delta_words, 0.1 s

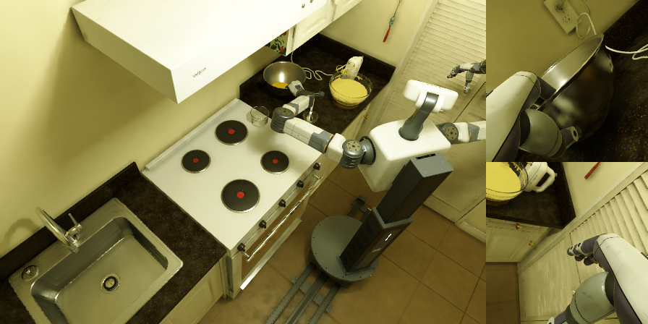R 1052 991 1233, 0 100 0, -25 0 97, 96, tips 15 -12 123, 21 106 124, 4 106 125, -13 107 122, -28 104 102. L 314 1263 1486, -16 84 52, 25 55 -80, 0, tips 17 -34 124, 23 -48 124, 6 -46 124, -12 -47 122, -27 -55 109. Base. Camera 2268, 1 80 60, 100 -1 0

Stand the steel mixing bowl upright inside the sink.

R right 1 near 1 tipaway 0 L right 2 up 34 near 1 tipaway 1t502461478i496518490m499508495r501503498l500500500 B500500500
